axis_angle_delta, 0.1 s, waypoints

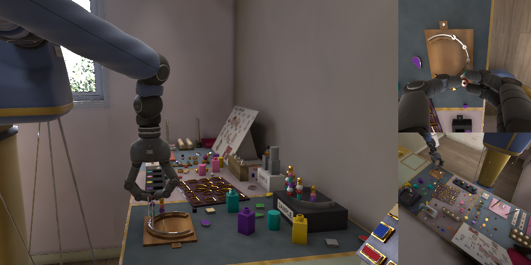R 453 -564 80, 0 -1 -100, -99 16 0, 6, tips 0 -17 158, 15 10 159, -15 14 160. Camera 384 -1392 393, 24 96 -15, 97 -24 -1

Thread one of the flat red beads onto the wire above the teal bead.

position: 0.0 -0.1 -1.3; rotation: 0.21 0.03 0.98 0.9; gripper: 0.3; thumb: 0.0 0.2 -0.1; index: 0.0 0.1 0.1; middle: 0.0 0.0 0.0
